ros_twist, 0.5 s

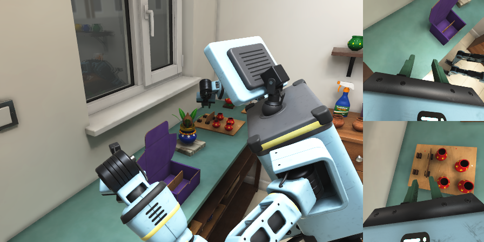R 433 -664 161, 3 -64 -77, -100 -3 -1, 28. L 550 340 262, 19 -62 -76, -96 -29 0, 44. Base. Camera 282 919 752, 18 -90 -40, -98 -19 0

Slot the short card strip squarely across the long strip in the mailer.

right_twist: {linear: {x: -0.013, y: -0.117, z: -0.083}, angular: {x: -0.02, y: 0.01, z: -0.61}}
right_gripper: {position: 0.028}
left_twist: {linear: {x: 0.000, y: 0.000, z: 0.000}, angular: {x: 0.00, y: 0.00, z: 0.00}}
left_gripper: {position: 0.044}
cmd_vel: {linear: {x: 0.000, y: 0.000}, angular: {z: 0.000}}
